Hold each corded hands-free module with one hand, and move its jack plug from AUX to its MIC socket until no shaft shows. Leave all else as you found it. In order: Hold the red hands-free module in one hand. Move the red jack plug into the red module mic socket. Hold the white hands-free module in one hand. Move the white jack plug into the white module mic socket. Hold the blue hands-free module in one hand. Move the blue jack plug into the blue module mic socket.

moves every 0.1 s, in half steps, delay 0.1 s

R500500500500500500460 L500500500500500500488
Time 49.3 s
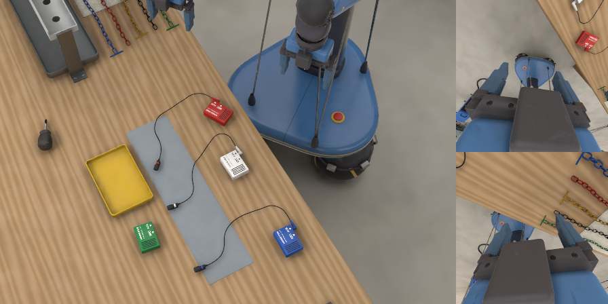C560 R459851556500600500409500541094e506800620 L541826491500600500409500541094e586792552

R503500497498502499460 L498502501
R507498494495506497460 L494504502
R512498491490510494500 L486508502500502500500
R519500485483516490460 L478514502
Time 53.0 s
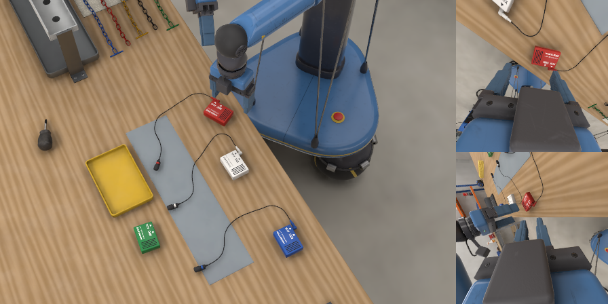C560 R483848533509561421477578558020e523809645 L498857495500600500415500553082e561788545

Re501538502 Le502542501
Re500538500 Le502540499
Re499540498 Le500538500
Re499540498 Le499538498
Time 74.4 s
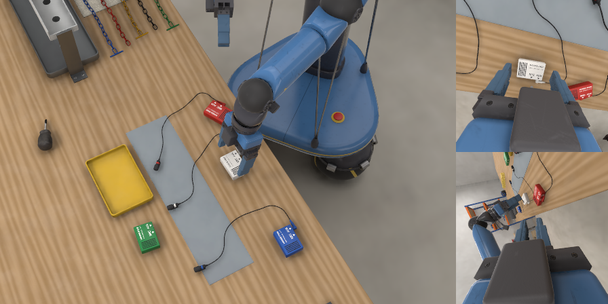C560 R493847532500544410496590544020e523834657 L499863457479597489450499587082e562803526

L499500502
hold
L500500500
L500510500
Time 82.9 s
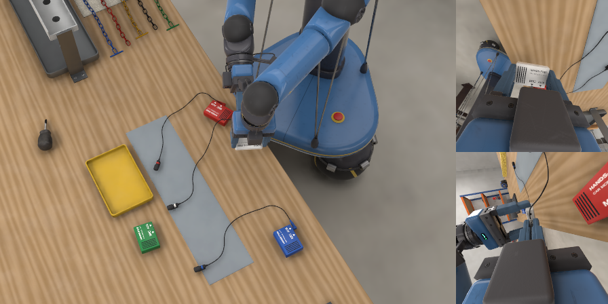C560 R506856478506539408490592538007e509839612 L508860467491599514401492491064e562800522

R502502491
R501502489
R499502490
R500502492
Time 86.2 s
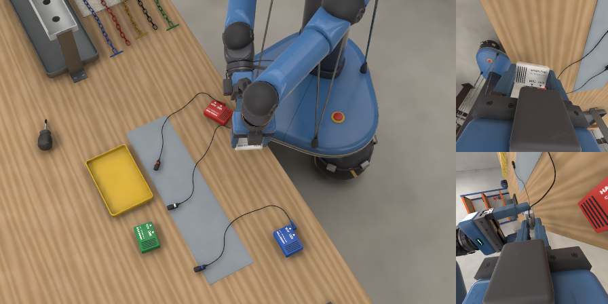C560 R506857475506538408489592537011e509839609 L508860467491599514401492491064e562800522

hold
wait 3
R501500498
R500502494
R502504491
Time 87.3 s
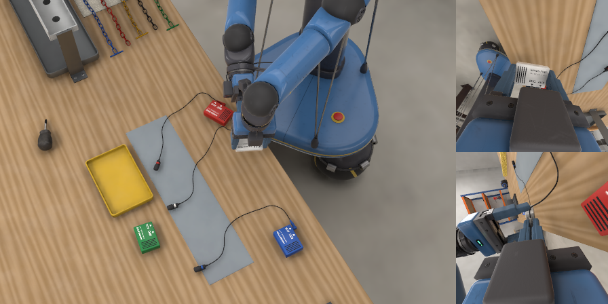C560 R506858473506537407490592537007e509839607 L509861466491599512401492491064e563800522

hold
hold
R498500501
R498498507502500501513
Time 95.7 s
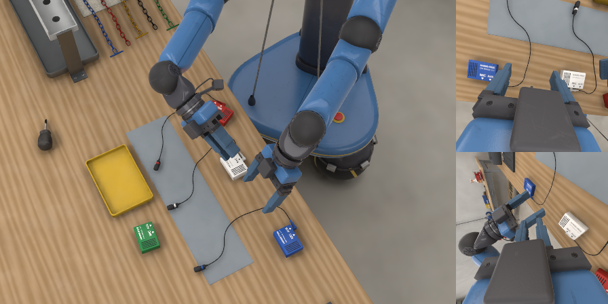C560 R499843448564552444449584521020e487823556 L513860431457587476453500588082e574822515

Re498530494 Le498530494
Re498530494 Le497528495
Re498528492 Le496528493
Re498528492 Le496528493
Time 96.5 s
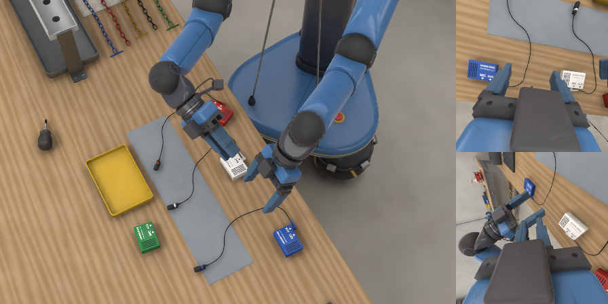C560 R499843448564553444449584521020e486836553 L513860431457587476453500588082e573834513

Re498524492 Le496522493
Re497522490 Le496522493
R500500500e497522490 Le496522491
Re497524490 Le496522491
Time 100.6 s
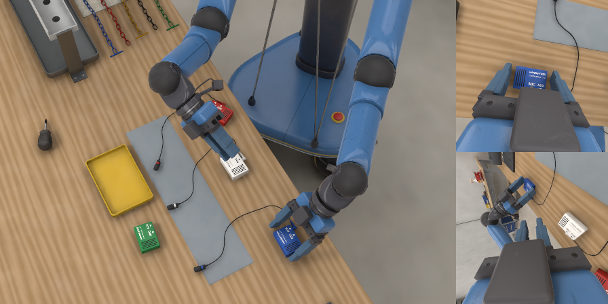C560 R499843448564552444449584520020e484848549 L527870406443577471455500589072e584835499

L500500500500500500460
L500500500500500500490
L501500502500500500490
L501500502500500500490
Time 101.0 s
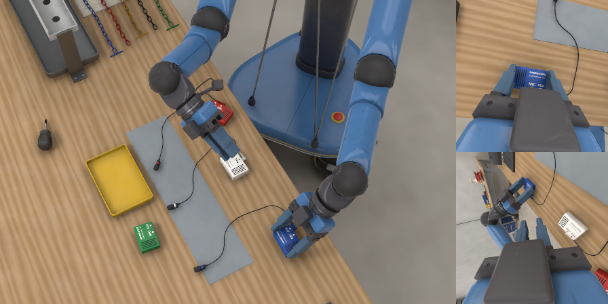C560 R499843448564552444449584520020e484848549 L527870406443577471455500589064e584835499

hold
hold
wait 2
L502494501500498500500
L503490505500494500500
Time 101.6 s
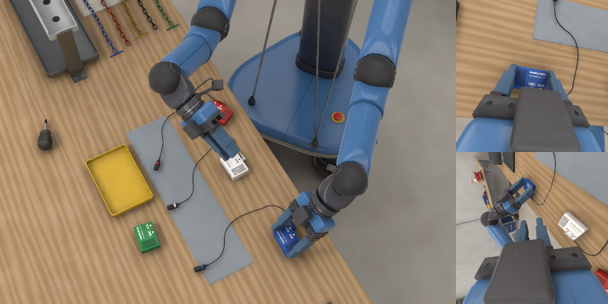C560 R499843448564552444449584520020e484848549 L528870406443577471454500589064e584835499

L506490517500484500500
L510492529500476500500
L510498530500474500500
L509504525500478500500
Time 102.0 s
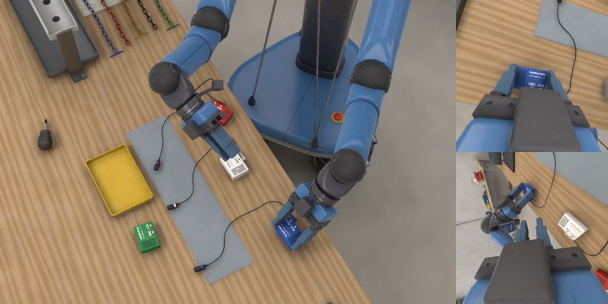C560 R499843448564552444449584520020e484848549 L529869410447577463443500582064e584846503

L504508514500488500500
L501508504500496500518
L501504502
L501502502
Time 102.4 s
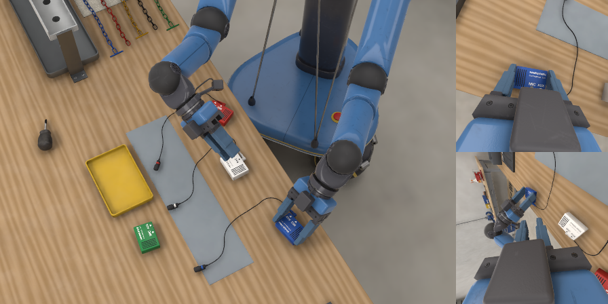C560 R499843448564552444449584520020e484848549 L530870413450577459436500577064e583853508

hold
hold
hold
hold
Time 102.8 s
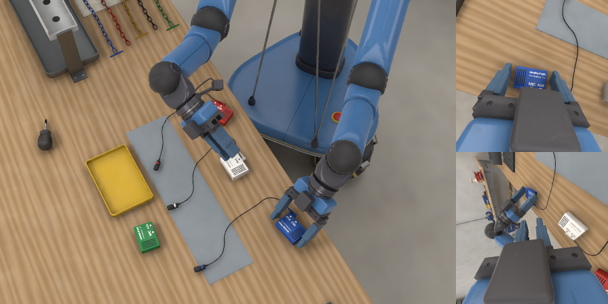C560 R499843448564552444449584520020e484848549 L530870413450577459436500577082e583854508

L501500502503500495500
L502500501508500490500
L502500501514500484500
L505502503519500478500
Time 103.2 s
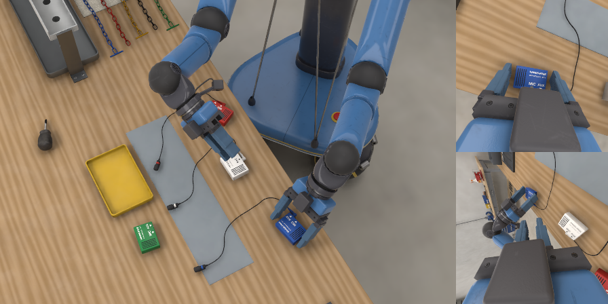C560 R499843448564552444449584520020e484848549 L530871413455581463436500577082e582851507

L505502505521498476500
L503500505519498477500
L503498503516500481500
L503498503511500487500
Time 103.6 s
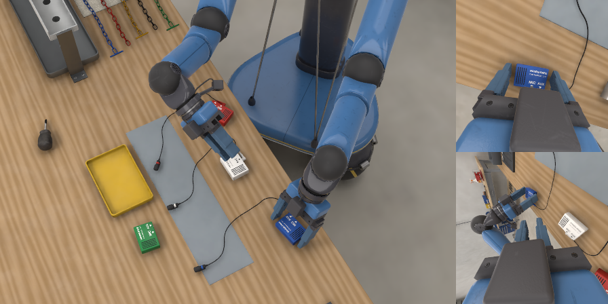C560 R499843448564552444449584520020e484848549 L531871414471593476436499577082e577832501

hold
L502500501
hold
hold
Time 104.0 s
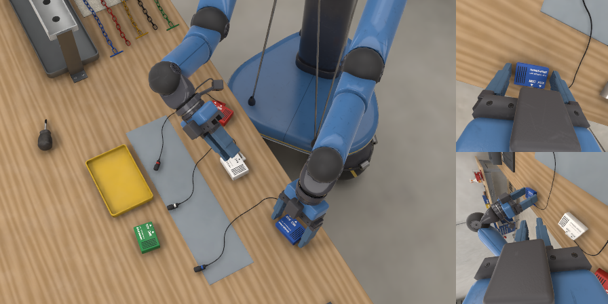C560 R499843448564552444449584520020e484848549 L532871414473594478436500577082e576830500

L500498500500500500460
L498498501500500500460
L500498500500500500460
L500500500
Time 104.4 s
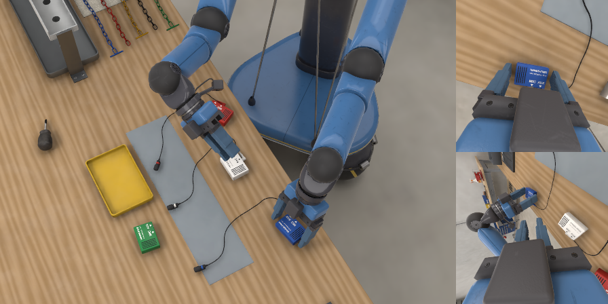C560 R499843448564552444449584520020e484848549 L531871414474594478436500577071e576829500

L500500500500500500460
L501500502500500500490
L501500502500500500490
L500500500500500500490
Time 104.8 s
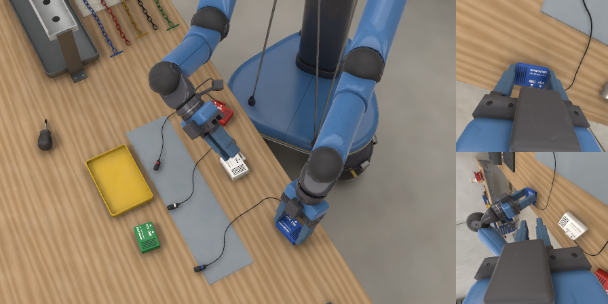C560 R499843448564552444449584520020e484848549 L532871414474594478436500577064e576830500

hold
hold
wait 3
R502500499 L500490500
R504500499 L500480500
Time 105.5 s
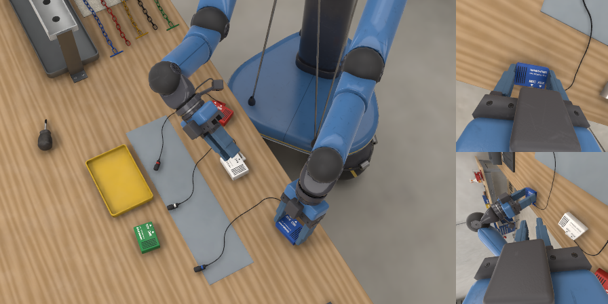C560 R499844448564552444449584520020e484848549 L532871414474594478436500577064e576829500

R505500497 L501472502500496500500
R505500497 L500470506504490501500
R507500496 L500476508507482502500
R511500493 L501486510509476504500
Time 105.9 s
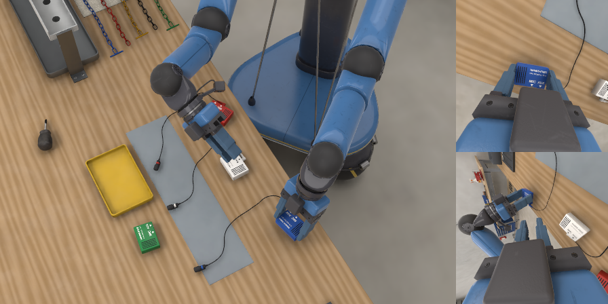C560 R500844447564552444449584520020e485847549 L532865415475594479430497571064e576827500

R514500492 L499496511511472503500
R516502492 L499496511511470503500
R516504490 L501496512511468503500
R518502489 L501496512511468503500
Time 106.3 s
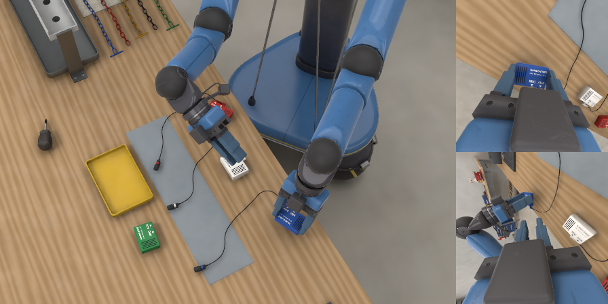C560 R504844445564552444449584520020e487846548 L531864417477595481416490553064e575827500

R520502489 L501496512513468503500
R519504487 L501494510514466505500
R519506487 L501494510512466505500
R520504489 L501496512511466503500
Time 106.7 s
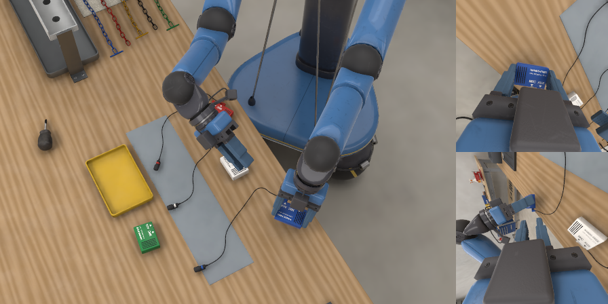C560 R508846442564552444449584520020e489845546 L532864419478596485406483528064e574826500

R516504490501500502500 L499496513513466503500
R513506488 L499494513514466505500
R516508490 L499494513514466505500
R516508490 L501496510514466505500
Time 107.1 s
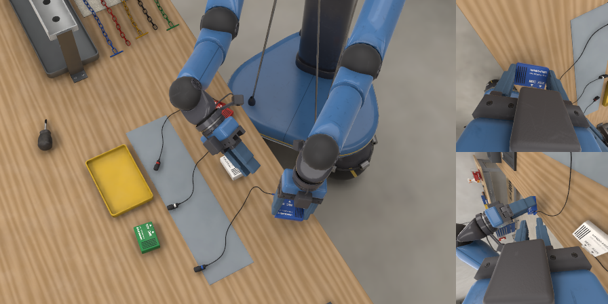C560 R511847439564553444449583521020e491843545 L531863422479597489402479500064e574826500

R514506490 L501494510513464503500
R512506491 L499494513513464503500
R510508491 L497496513512466505500
R510508491 L499496513512466505500
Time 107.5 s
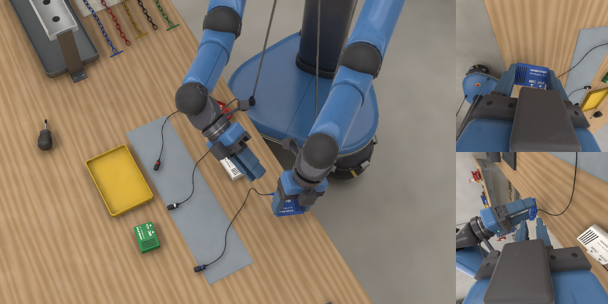C560 R514849437564553444449583521020e492842544 L531862424479597492406478475064e574825500

R511508493 L501496510513466503500
R511508493 L501494510513468503500
R511506493 L499494513512468505500
R509504494 L499494513512468505500
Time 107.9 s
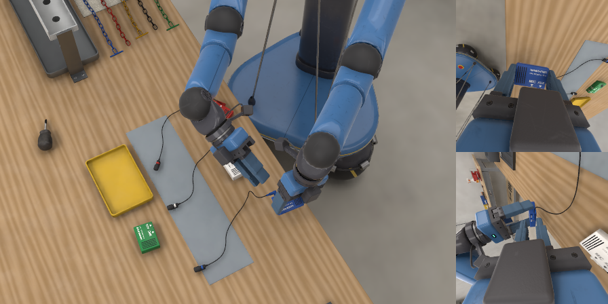C560 R516851435564553444449583521020e494841543 L531861427477597496418479446064e574826500

R507504496 L499496513511468503500
R505504497 L499494511511470503500
R503504497 L497496511511472503500
R503500497 L499494511511472503500
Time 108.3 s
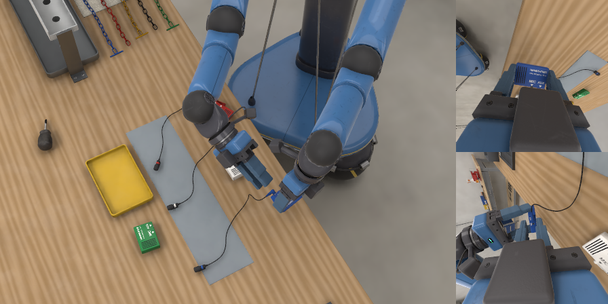C560 R518852434564553444449583521020e495840543 L531860429475597499434482427064e575827500

L500496508509480502500
R502500499 L502498506504488501500
L499498504502494501500
hold
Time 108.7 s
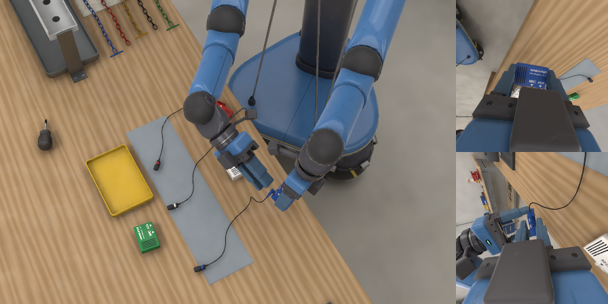C560 R518852434564553444449583521020e495840543 L531860431474597501443485419064e575828500

hold
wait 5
R503502497
R507504494
R514508490
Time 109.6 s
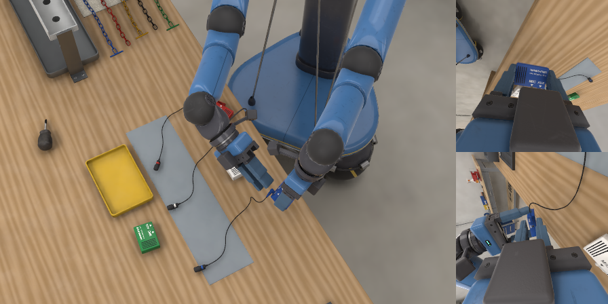C560 R518853433564553444449583521020e495839543 L531860431474597501443485419064e575828500

R517512487
R514510490
R509504494
R503502497
